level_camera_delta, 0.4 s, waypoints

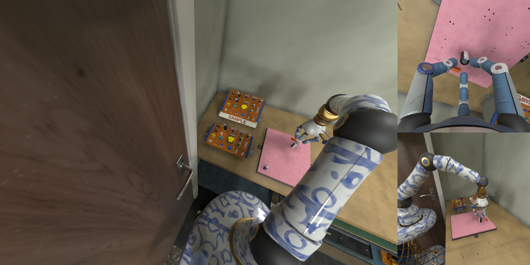R 533 613 396, -1 100 -1, -90 -1 43, 29, tips 0 -22 146, 19 11 147, -19 11 147. Base. Camera 678, 0 81 59, 100 0 0

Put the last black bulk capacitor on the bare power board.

R498530498500501499499t500500500i500500500m500500500 B500500500
